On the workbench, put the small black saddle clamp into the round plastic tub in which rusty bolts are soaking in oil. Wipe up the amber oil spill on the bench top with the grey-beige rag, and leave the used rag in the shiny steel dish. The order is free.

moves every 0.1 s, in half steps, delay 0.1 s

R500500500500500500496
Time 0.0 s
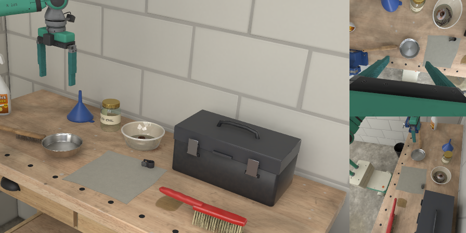C523 R410634637500600500585500447128e326579590

R511506497500504500500
R528518494500512500494
R550530490500522500500
R568542486500528500492
R579548483500532500500e554524526
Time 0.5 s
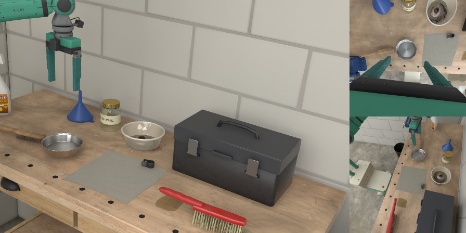C523 R418639635500600500578500437110e330582593

R582552482500536500493e558524526
R583550480500536500500e561530526
R583552480500536500492e562534524
R582550482501536498500e564532520
R584552483501534498493e568532518
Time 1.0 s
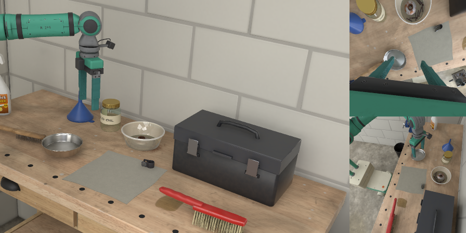C523 R441654630499600500552500414095e347590600

R584552483501534498500e569534514
R583552480501536498492e571534511
R583550480501536498500e572532509
R585550481501536498493e577532504
R582552482500534500500e576532502
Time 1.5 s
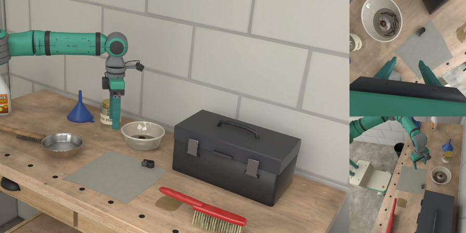C523 R464668625500600500519500402073e367599604

R582550482500534500493e578534498
R582550482501536498500e578532494
R578550480503534499495e573532491
R572544484503530499500e567528488
R562536485501526498500e558522488
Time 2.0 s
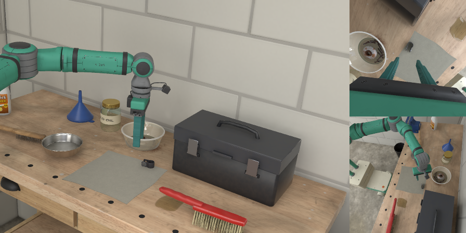C523 R486682621499600500486500401061e389608603

R546526490501518498500
R527514492501510498500
R512506495501506498500
hold
hold
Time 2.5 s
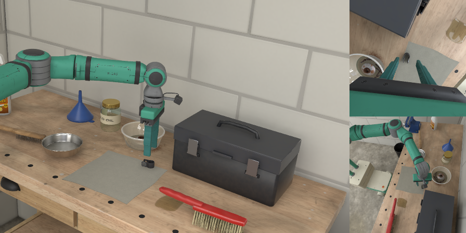C523 R495688618500600500473500404061e400612601

R497498505
R497498505500498500497
R498514504500500500500
R502536501500502500500
R502552501500504500500
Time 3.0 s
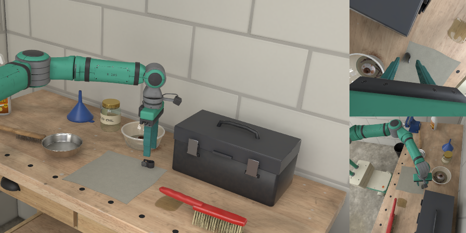C523 R495690619500600500473500404058e400613601

R503560499500506500497e505528498
R502550501e505520498
R500530500500502500500
R500516500
R500506500
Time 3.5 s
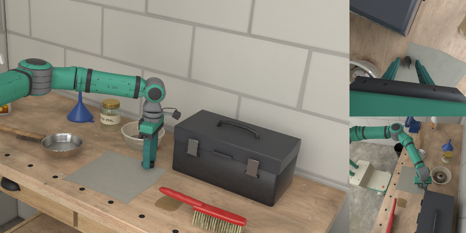C523 R495702619500600500470500405055e401620601

hold
R500498500500500500460
R500498500500500500460
R500500500500500500460
R500500500500500500490
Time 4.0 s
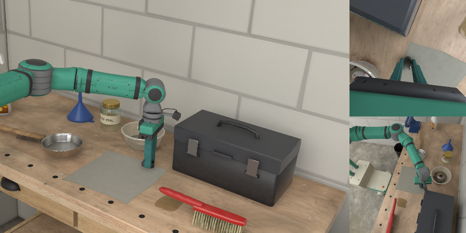C523 R495702619500600500470500405028e401620601

R500500500500500500490
R500500500500500500490
hold
hold
hold
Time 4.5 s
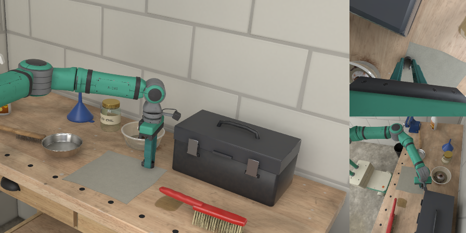C523 R495702619500600500470500405028e401620601

hold
R498478504500488500500
R498456508500476500500
R497444514500470500500
R495442518500464500500e497464501
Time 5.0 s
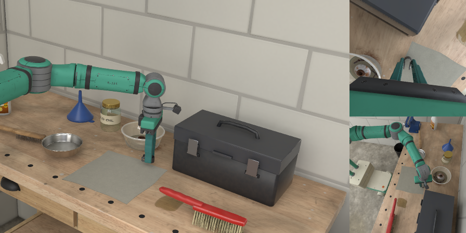C523 R495696620500600500482500402028e400618601

R492446523500462500500
R492452528500464500500
R491460534500464500500
R489466537500462500500
R488474544500462500500
